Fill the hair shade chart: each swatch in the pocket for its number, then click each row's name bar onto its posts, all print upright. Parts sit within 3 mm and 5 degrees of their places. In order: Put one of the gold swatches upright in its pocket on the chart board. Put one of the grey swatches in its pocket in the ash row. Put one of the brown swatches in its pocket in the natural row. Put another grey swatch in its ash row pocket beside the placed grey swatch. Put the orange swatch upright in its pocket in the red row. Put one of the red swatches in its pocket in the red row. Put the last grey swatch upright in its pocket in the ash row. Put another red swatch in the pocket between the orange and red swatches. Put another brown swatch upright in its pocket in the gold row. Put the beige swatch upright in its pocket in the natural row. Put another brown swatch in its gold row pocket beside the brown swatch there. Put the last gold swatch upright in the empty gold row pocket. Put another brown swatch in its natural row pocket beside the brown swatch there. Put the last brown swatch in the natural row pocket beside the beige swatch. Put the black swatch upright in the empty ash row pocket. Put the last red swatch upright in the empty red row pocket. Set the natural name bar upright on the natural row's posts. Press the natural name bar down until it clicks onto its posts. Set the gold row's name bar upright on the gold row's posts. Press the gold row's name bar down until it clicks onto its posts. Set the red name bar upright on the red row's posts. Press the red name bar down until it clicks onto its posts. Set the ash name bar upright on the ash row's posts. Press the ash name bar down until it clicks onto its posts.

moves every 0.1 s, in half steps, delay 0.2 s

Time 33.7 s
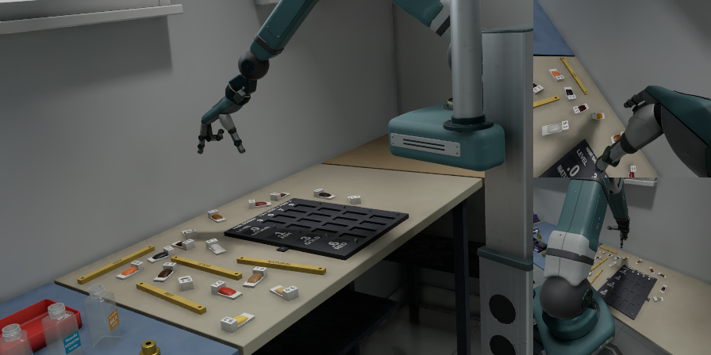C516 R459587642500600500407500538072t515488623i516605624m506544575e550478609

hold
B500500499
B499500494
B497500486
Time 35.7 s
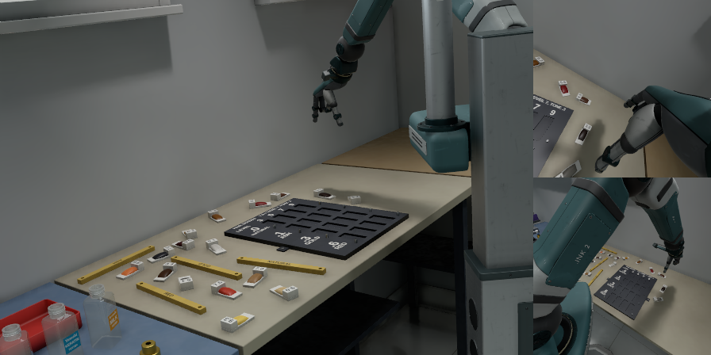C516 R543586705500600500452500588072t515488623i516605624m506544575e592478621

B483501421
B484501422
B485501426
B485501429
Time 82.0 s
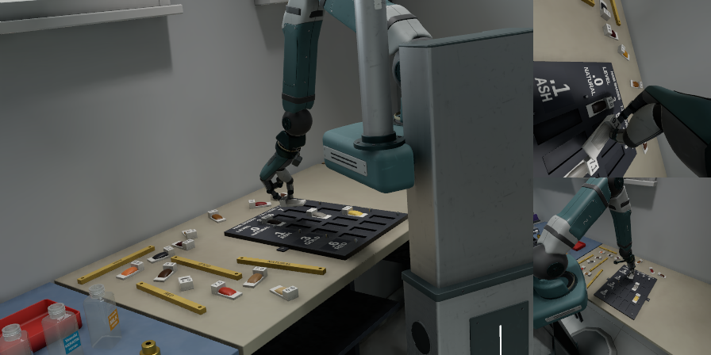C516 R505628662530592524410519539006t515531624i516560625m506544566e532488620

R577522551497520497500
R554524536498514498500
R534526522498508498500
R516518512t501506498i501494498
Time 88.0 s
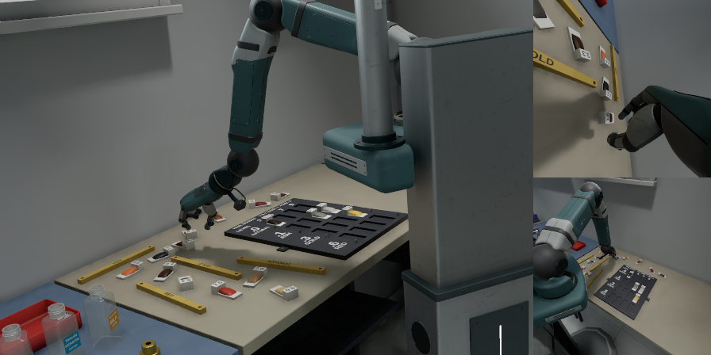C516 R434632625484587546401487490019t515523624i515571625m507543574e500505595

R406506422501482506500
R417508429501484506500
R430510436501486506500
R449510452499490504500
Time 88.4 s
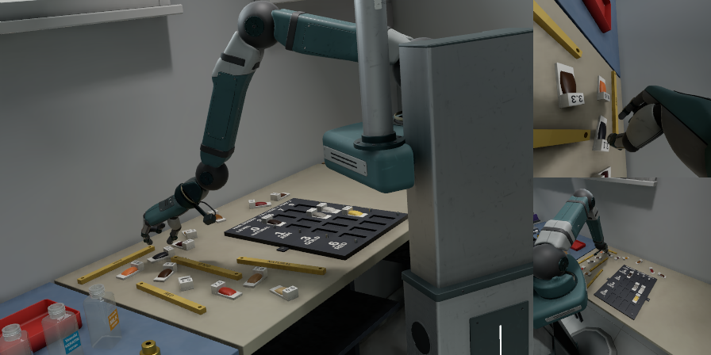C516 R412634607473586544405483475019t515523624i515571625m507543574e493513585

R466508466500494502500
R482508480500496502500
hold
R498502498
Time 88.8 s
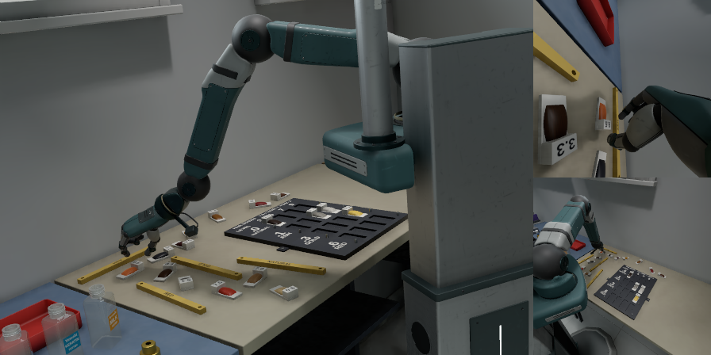C516 R405636601470585543406482471019t515523624i515571625m507543574e491518581

hold
hold
hold
R500512500
R500524502t500505500i500496500
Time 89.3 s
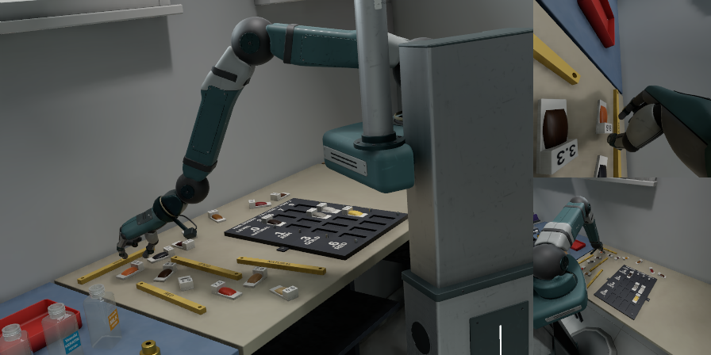C516 R405636601470585543406481471019t515523624i515571625m507543574e491519581

R500524502
R500520500i500496500
R500510500t500504500i500496500
Rt500504500i500496500
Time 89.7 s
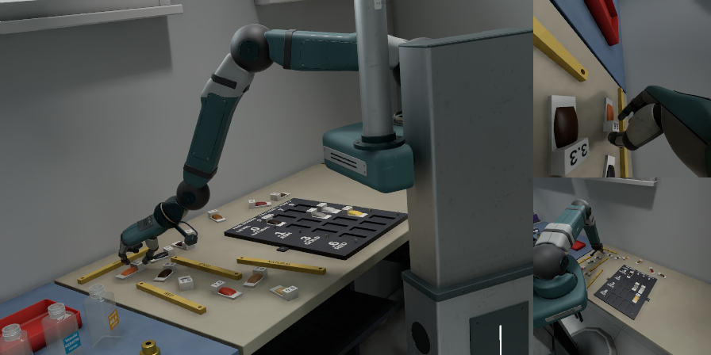C516 R404641601470585543406481471013t515527624i515567625m507543574e490523581

R502500500i500496500
Rt500504500i500496500
Rt500501499i500498499
Rt501505498i501494498m500500498
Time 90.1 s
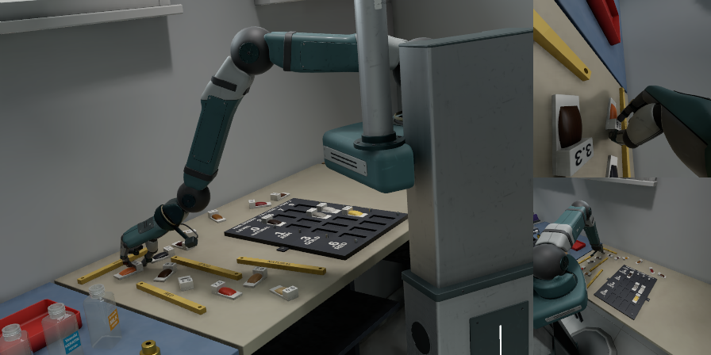C516 R405641601470585543406481471008t515530624i515564626m507543574e490523581

Rm500500497
Rt500505499m500500497
R500498500m500500497
R500490500t500502500i500498500m500500497
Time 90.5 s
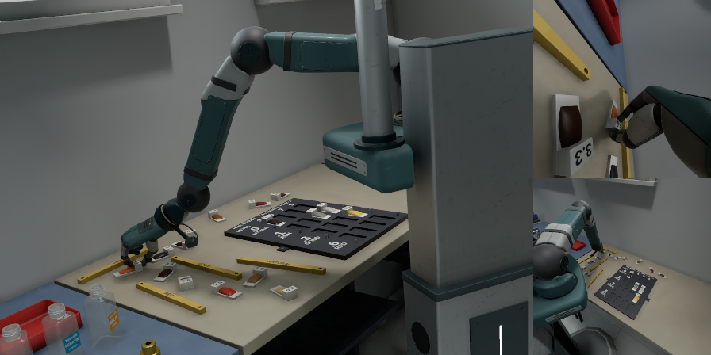C516 R405641601470585543406481471006t515532624i516563625m507543571e490523581

R502480502498502500500m500500497
R512472511494506499500
R524466522489512496500
R547468537479522491500i500497499
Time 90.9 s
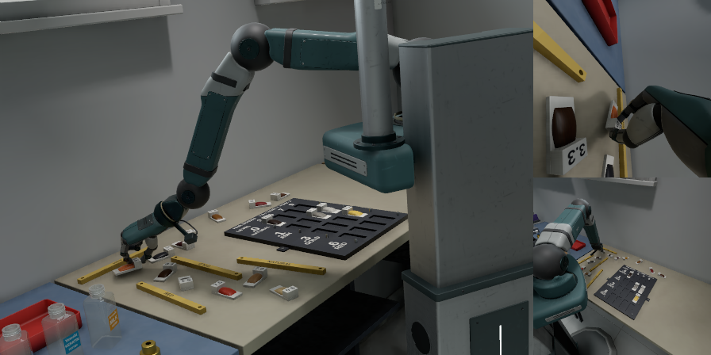C516 R406637602472587541405481475006t515531624i516563625m507543568e491519582

R568470554470534489500
R586472566462546486500t500504499i500496499
R597476572458554485500
R603480573456558484500t500505499i501495499m500501499
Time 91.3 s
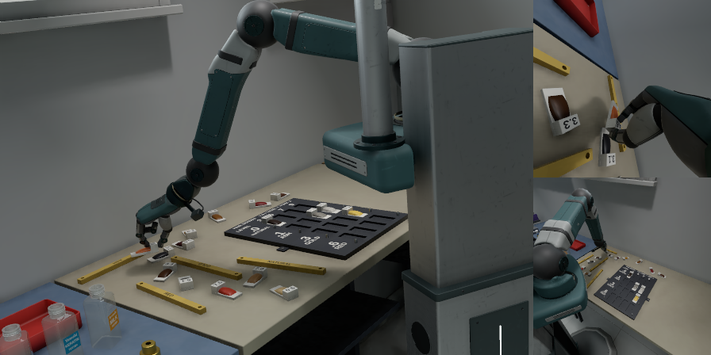C516 R423631613489597524401487507006t515531624i515562625m507543568e496507588

R608484570456562484500t500506499m500501498
R612486569456568484500
R615488566456572484500i501494499m500500498
R614490559458574487500
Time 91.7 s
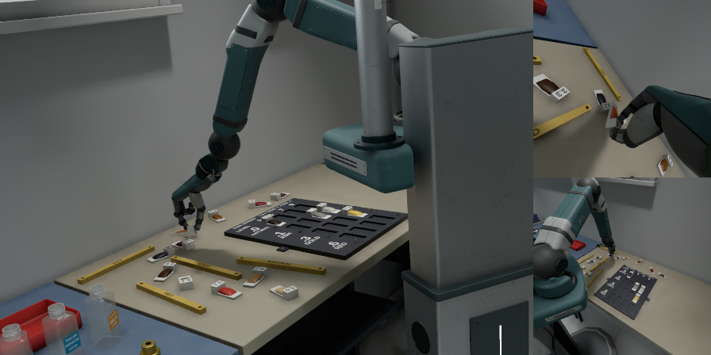C516 R443628625503600496412504548006t515532624i516563625m507544566e506496598

R611494555462574488500i501493498
R612496549462576486500
R611496544464578486500
R608498538467578485500
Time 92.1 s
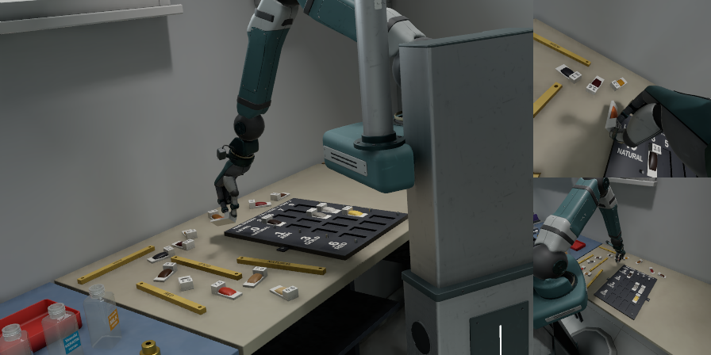C516 R470626635499592462459535585006t515532624i516562625m507544565e516490606

R607500533468578485500
R602500528471578483500
R599500524471580482500
R597500517472580480500
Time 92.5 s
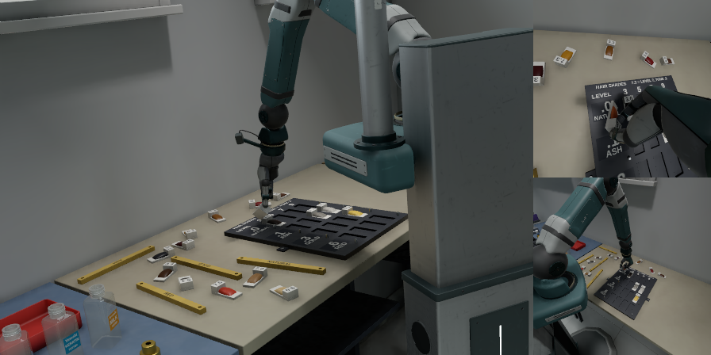C516 R492625641480583447516556581006t515532624i516562625m507544565e526487614

R593500514474580478500
R590502511476578476500
R585502506477578475500
R579504503477578473500
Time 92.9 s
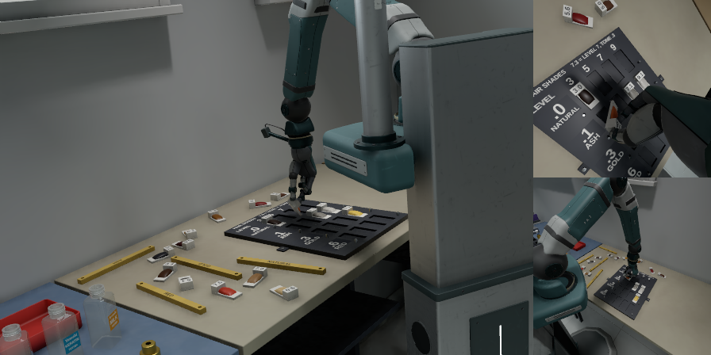C516 R512625644461577450565561544006t515532624i516562625m507544565e535487620

R573504502478578469500
R570504499479576465500
R567504500479574463500
R566506500478574458500
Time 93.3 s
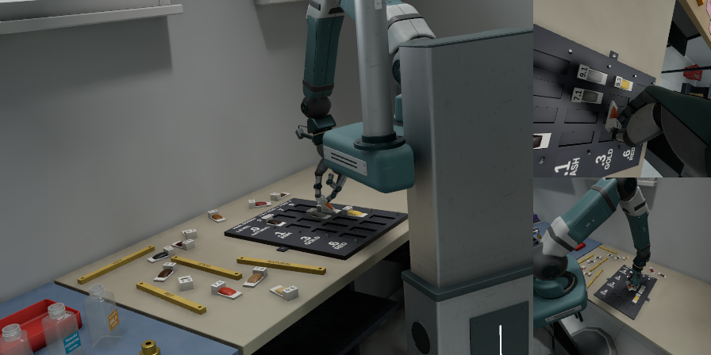C516 R529625645454581463588545488006t515532624i516562625m507544565e543489627

R561508501479570457500
R559512501480568453500
R557514502480564451500
R550518505480556453500
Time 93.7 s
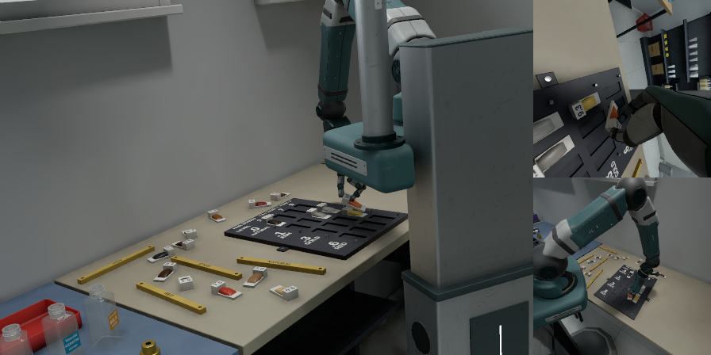C516 R544628645465589472577510437006t515532624i516562625m507544565e549497635

R542522505483546457500
R532524505487534466500
R520524502491522477500
R510518502496510489500
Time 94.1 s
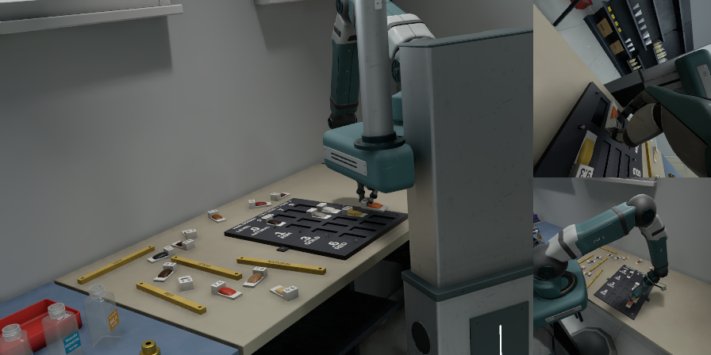C516 R553633646482593469552482417006t515532624i516562625m507544565e554509642

R502510500
hold
hold
hold
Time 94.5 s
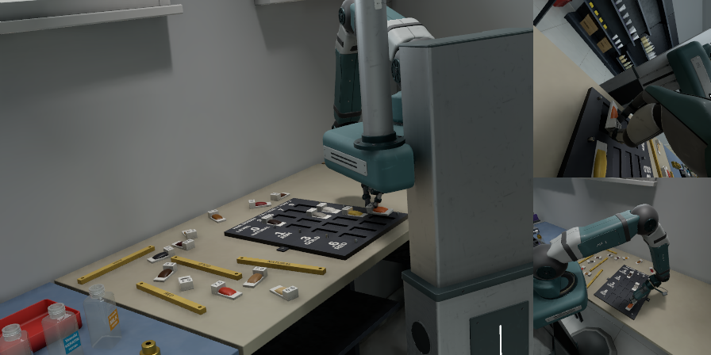C516 R554635647484594469549480415006t515532624i516562625m507544565e554513643

R507514506477490513500
R512526509455484527500
R509524506467490521500
R502514500490496506500
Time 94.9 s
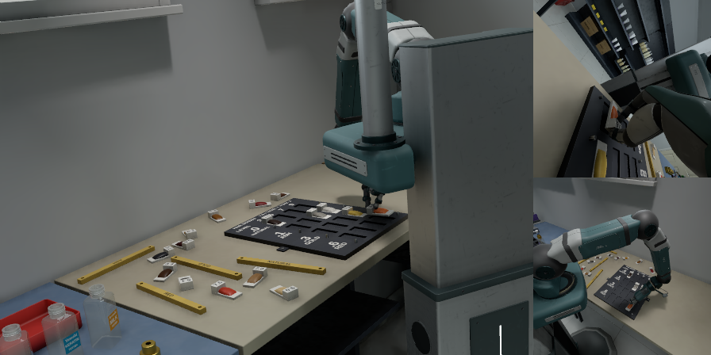C516 R555637647478585452557472423006t515532624i516562625m507544565e556523647

R497504495507500497500
R497502495515502495500
R496502499513502497500
R495500503511500498500
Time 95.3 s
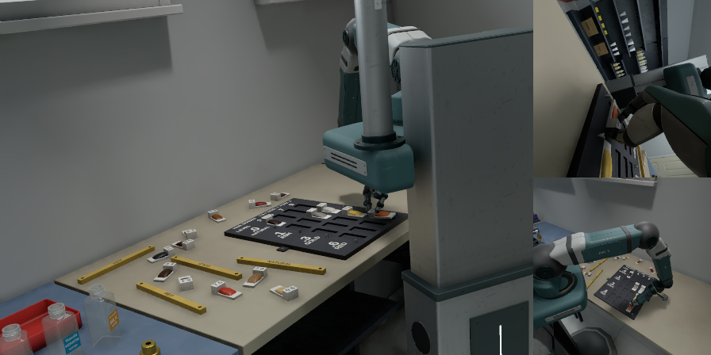C516 R555639646477586454557474423006t515532624i516562625m507544565e556524647

R496500499516500501500
R499500494522500505500
R498498489518502500500
R494498489510502494500
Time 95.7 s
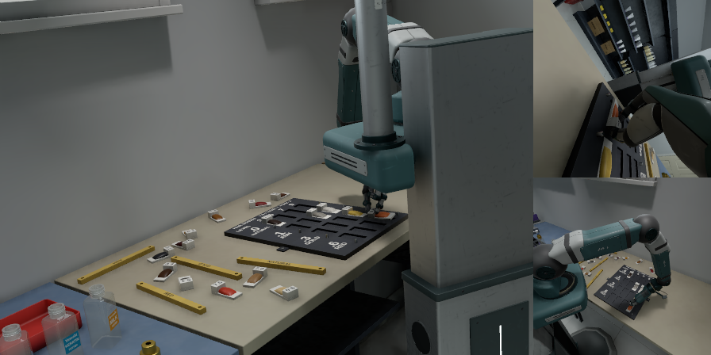C516 R554639646476590465558484420005t515533624i516563625m507544565e555517645

R495502493499500496500
R502506500491498502500
R507508508486496507500
R508510510484496509500
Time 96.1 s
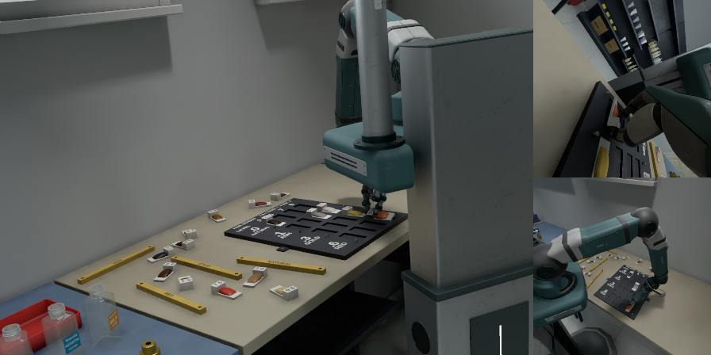C516 R554639645477590463558482420005t515533624i516562625m507544565e554516645

hold
R502504502
R502504502500500502500
hold
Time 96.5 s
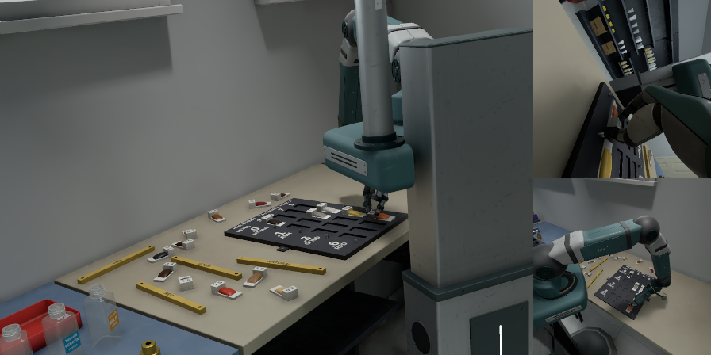C516 R554640646475587457559479422005t514533624i516563625m507544565e556521646

Rt503505499
R500502500
R500498502
R500494502
R500490500
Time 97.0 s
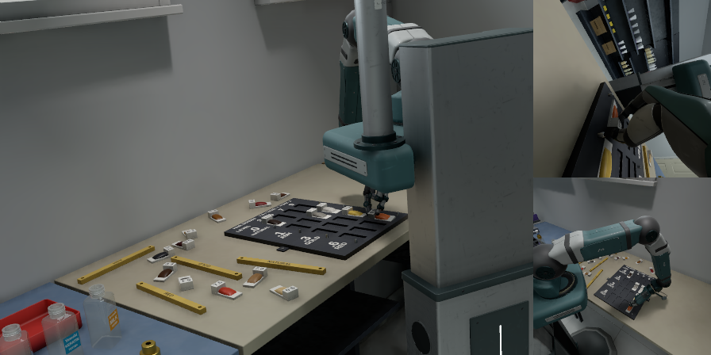C516 R555639646474587457560479423005t514533624i516563625m507544565e556521646

R500486500
R500486500
R500490500
hold
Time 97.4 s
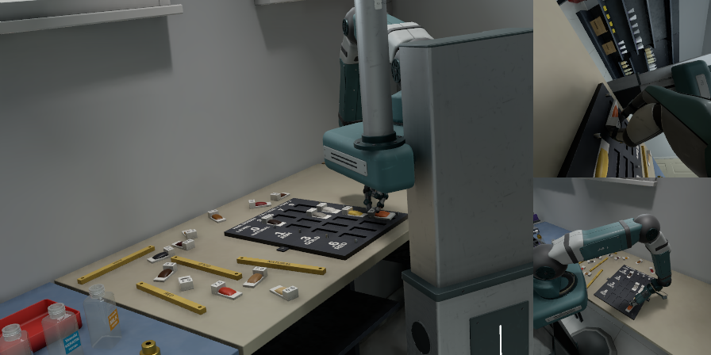C516 R555637646474587457560479422005t516532624i516562625m507544565e556518645

hold
hold
R500504500486494509500
R500510500476490517500
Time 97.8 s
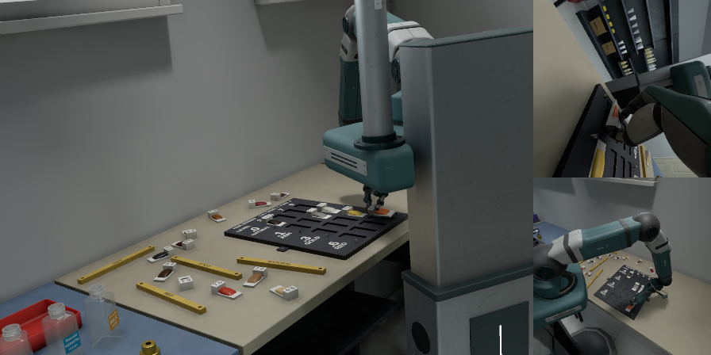C516 R555636646474586456560479423005t516532624i516562625m507544565e556518645

R502514500483492513500
R500514500
R498508500502500500500
R496502501508500500500
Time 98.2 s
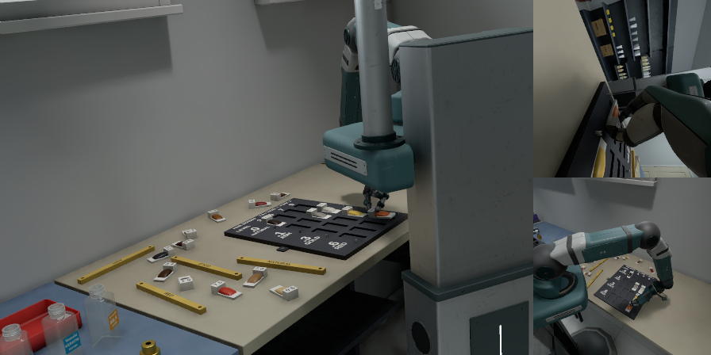C516 R554639646470579446566476429005t516532624i516562625m507544565e557526647

R498498500516500501500
R499498494522500505500
R498498489518500500500
R496498489511502494500
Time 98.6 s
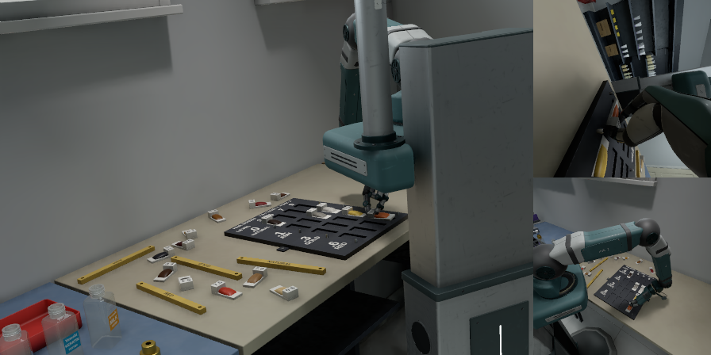C516 R554639645469584456566486426005t516533624i516562625m507544565e557520646

R497502493501502496500
R500506500494498501500t499506499
R505508505488496508500
R509510508486496509500
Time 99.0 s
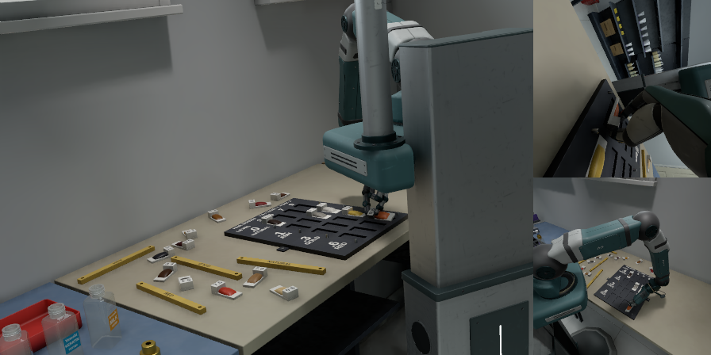C516 R553639645470585457566485426005t516533624i516562625m507544565e556518645

R507508508490498506500
hold
hold
R500500500
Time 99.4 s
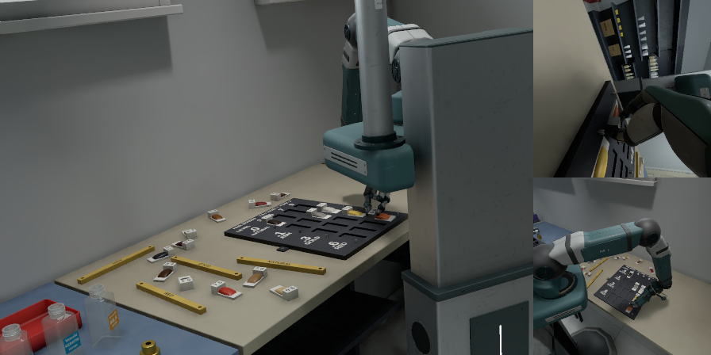C516 R555640646467581451568483428005t514533624i516562625m507544565e557523647

R500494500
R500488500
R500484500
R500486500
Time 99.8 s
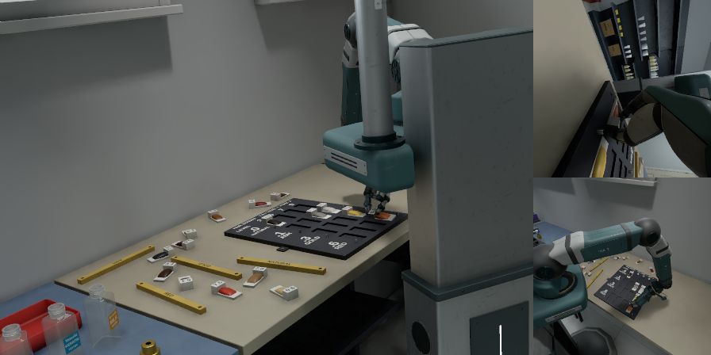C516 R554638646467581451568484428005t515533625i516562625m507544565e557522646

R500492500498500500500
hold
hold
hold
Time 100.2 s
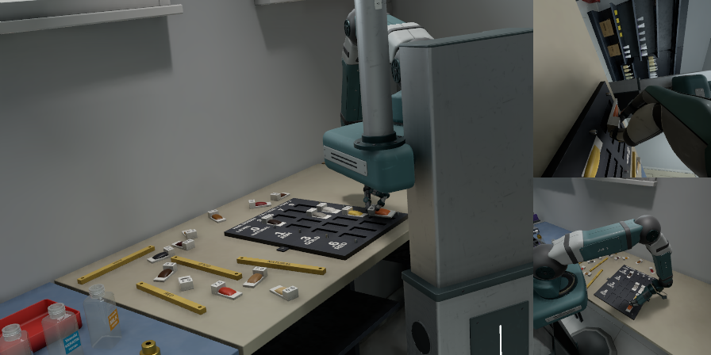C516 R554636646467580450568483428005t515533625i516562625m507544565e557520646

R488498487516502491500
R478498477530506482500
R481500482523504487500t502506498i501495499
R495506495
R505508507491498504500
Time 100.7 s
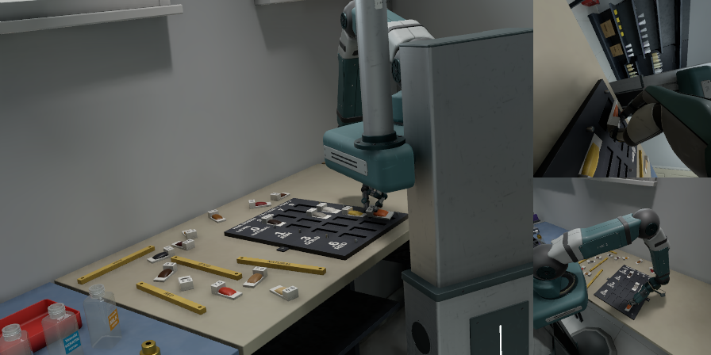C516 R551637643473589463565488425005t515533625i516562625m507544565e553512643

R510508512479494510500
R508508512477494511500
R506508510479494510500
R505500507
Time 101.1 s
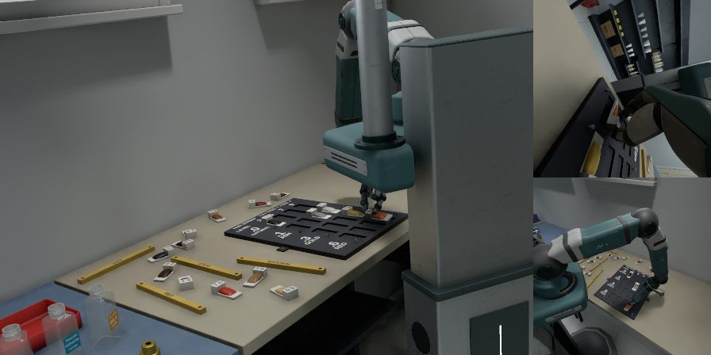C516 R553638644470583453568483428005t516533624i516563625m507544565e555520646

R503492503493500503500
R507490506481500502500t499504499i500494499
R510492510469502501500
R508496510475502501500i500494498
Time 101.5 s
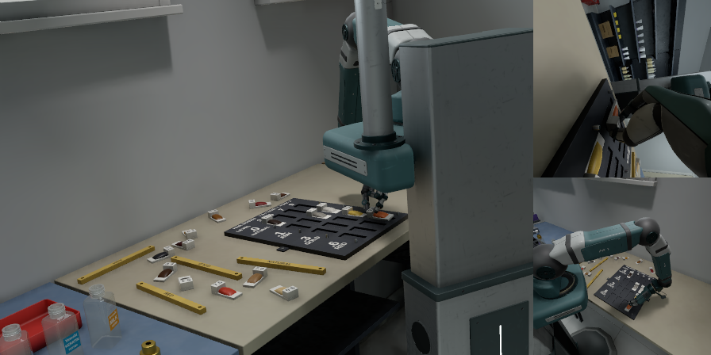C516 R554637645468576443569478431005t516533624i516563626m507544565e557525647

R503500503t500505499
Ri501494498
Rt501506498
hold
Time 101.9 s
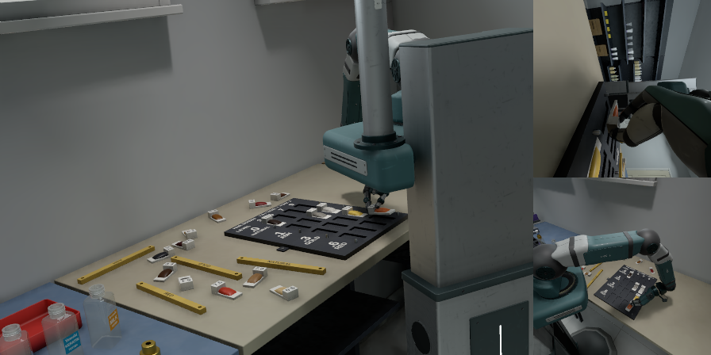C516 R555636646468569436569470434005t515532624i515562625m507544565e558532648

hold
hold
hold
hold
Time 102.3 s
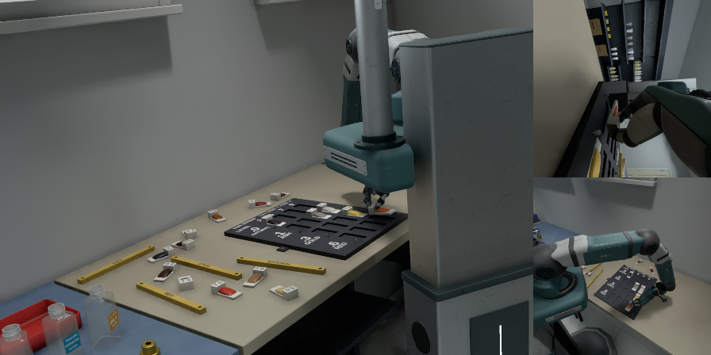C516 R555636646468569436569470434005t516533624i515562625m507544565e558532648

R502500500
hold
hold
hold
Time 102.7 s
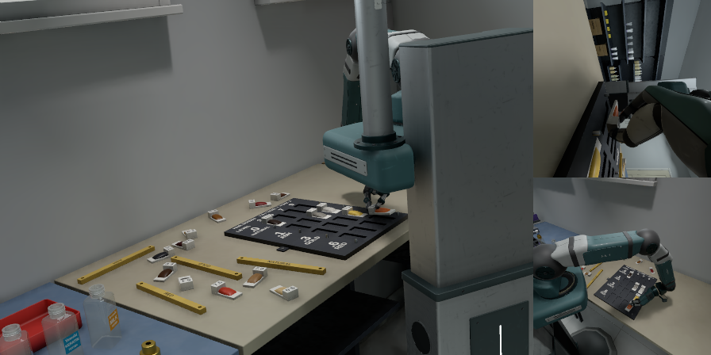C516 R555636646467569436568471433005t516533624i515562625m507544565e558532648

R498506498504498501500
R497512495507498504500
R499512496508498502500
R498510500506500499500
R498506502504500499500t499506499
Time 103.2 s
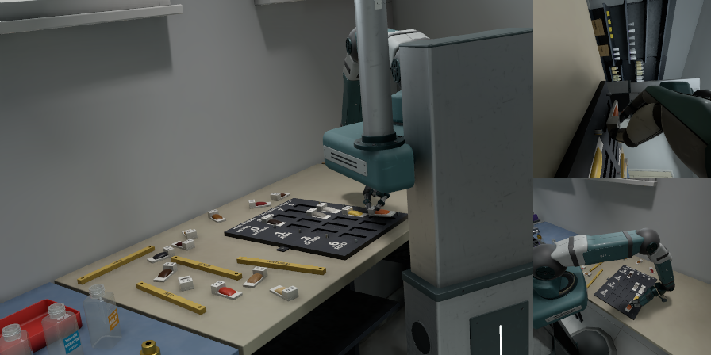C516 R555638645467571438569474433005t516533624i515562625m507544565e558531648

R495502503508500500500
R498500498516500501500
R500498492522500505500
R498498489520500500500
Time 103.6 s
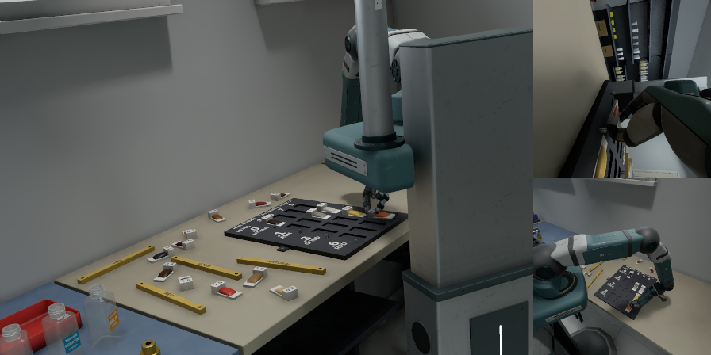C516 R554639646467576444569479431005t515533624i515562625m507544565e557527647

R496498491511502494500
R497502493501500496500
R500506498493498503500
R505508505488496508500
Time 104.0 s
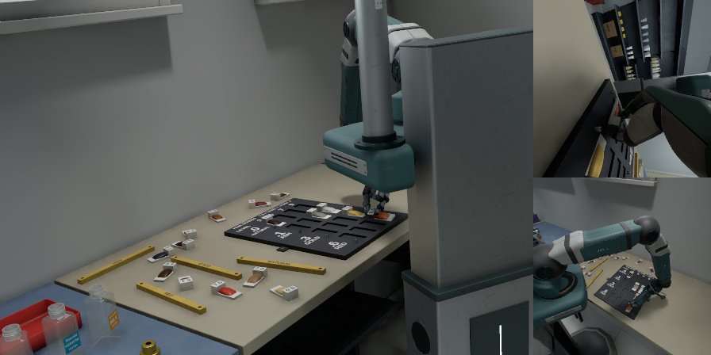C516 R553639644468581451569485429005t515533624i515562625m507544565e556521646

R508510510485496511500
R505508505488498508500
R502504502
hold
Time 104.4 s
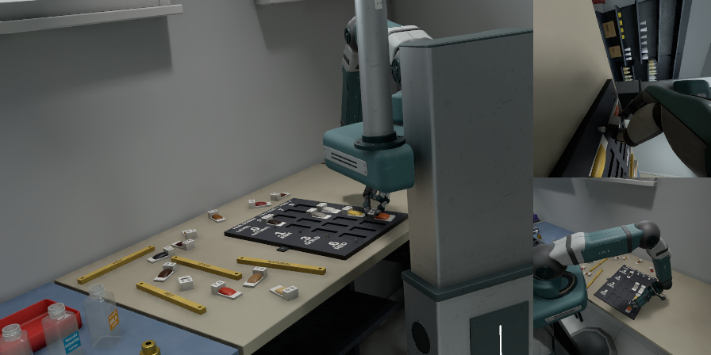C516 R554640645464574443572483432005t514533624i515562625m507544565e558527647

hold
Rt502504499i501496499
Rt500501500i500499500
Rt500499500i500501500
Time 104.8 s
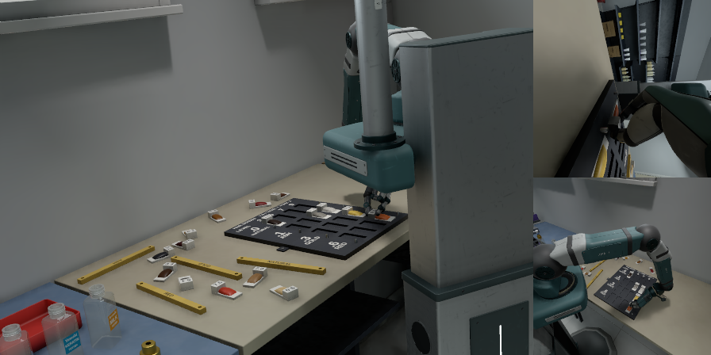C516 R554640645464574443572483432005t514533624i515562625m507544565e558528648

Rt500497500i500503500
Rt500496500i500504500
Ri500503500
Ri500501500
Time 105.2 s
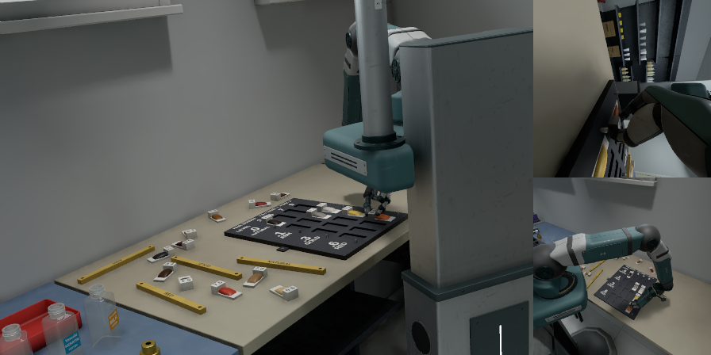C516 R554640645464574443572483432007t514531624i515564625m507544565e558528648

R500500500i500499500
R500498500t501497500
R500492500
R500484500t501499500
R500476500t501499500m500499503
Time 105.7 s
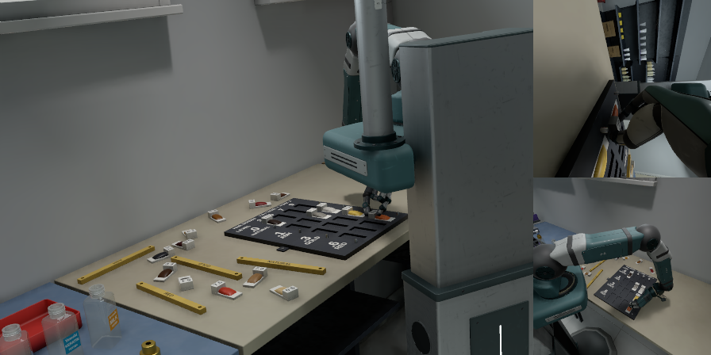C516 R554640645464574443572483432011t514528624i515565625m507544565e558527647

R500474500i500501500m500498504
R500482500m499500507
Rm499500505
Rm500501504
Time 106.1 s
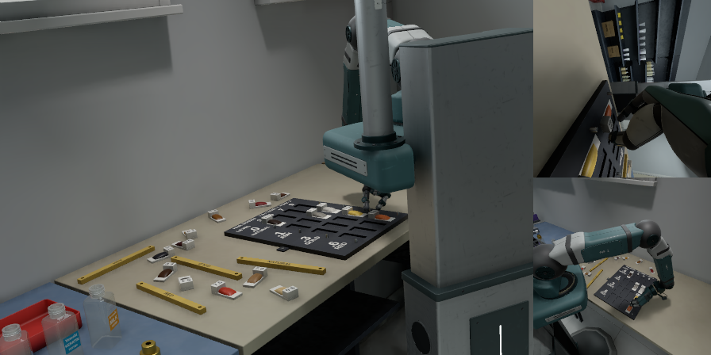C516 R555635645464574443571483432012t515527624i515566625m507543568e558523647

Rm500500502
Rm500500502
Rm500500502
R498498502502498502500t500499500i499501500
R494492509506494511500
